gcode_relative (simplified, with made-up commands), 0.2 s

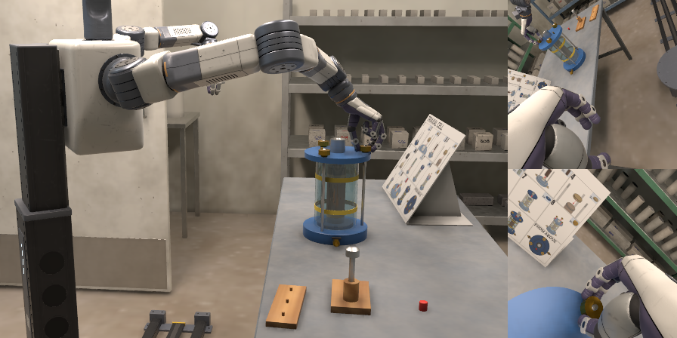R 673 -288 249, 1 0 -100, 92 -39 1, 20, tips 14 29 124, 24 61 125, 7 67 126, -10 42 56, -22 42 51. L 565 458 331, 0 0 -100, 11 99 0, 39, tips 15 -20 125, 23 -73 125, 7 -74 125, -10 -40 66, -21 -39 59. Base. Camera -370 -1624 577, 46 86 -23, 88 -47 0

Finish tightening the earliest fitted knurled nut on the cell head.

T1 G91 G1 X-0.3 Y0.0 Z-0.1 A0.1 B0.4 C-0.9 S1.9
T2 G91 G1 X0.0 Y0.0 Z0.0 A0.0 B0.0 C0.0 S38.7
